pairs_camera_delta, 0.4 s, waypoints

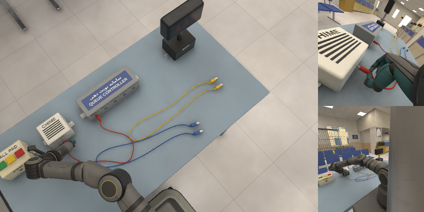R -387 175 1167, -16 12 98, 82 -53 20, 0, tips 14 29 91, 16 45 92, 5 37 54. Base. Camera 1183, 0 -35 -94

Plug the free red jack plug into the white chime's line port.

position x=-7 y=-8 z=+3 grip=+1 thumb thumb_x=+2 thumb_y=+8 thumb_z=-4 index index_x=+1 index_y=-7 index_z=-4 middle middle_x=+0 middle_y=+0 middle_z=-2 | base forward=+0 left=+0 turn_left=+0.0
